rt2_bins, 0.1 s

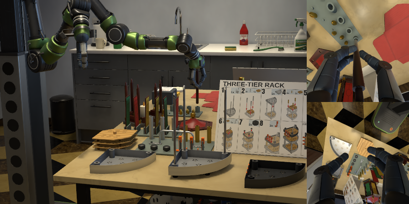R 401 -399 361, 0 0 -100, -49 87 0, 45, tips 0 -31 145, 12 31 147, -12 31 147. L 701 313 154, 4 4 -100, 65 76 6, 2, tips 0 10 145, 12 -11 146, -12 -8 146. Base. Camera 1209 -2120 639, -29 93 -22, 96 29 -2

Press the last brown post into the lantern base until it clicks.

0 128 128 128 128 128 128 164 128 128 128 128 128 128 128 128 128 128 128 128 128 128 128 255 128 128 128 128 128 128 128 128 128 128 128 128
